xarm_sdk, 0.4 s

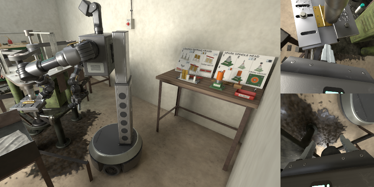R 417 -114 529, 7 13 -99, -86 51 0, 82. L 620 44 704, 62 -17 -76, -27 -96 0, 0. Base. Camera -316 1129 1330, 5 -90 -44, -100 -5 0
right.set_servo_cartesian([417.1, -114.0, 528.8, 180.0, 8.4, -120.7])
right.set_gripper_position(631)
left.set_servo_cartesian([620.5, 44.3, 704.5, -179.9, -40.2, -15.6])
left.set_gripper_position(0)
base.move(0.0, 0.0, 0.0)

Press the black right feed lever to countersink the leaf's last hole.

right.set_servo_cartesian([416.3, -114.7, 511.7, 180.0, 8.1, -120.7])
left.set_servo_cartesian([621.4, 44.2, 703.3, -180.0, -40.3, -15.6])
left.set_gripper_position(3)
base.move(0.2, 0.0, 0.0)
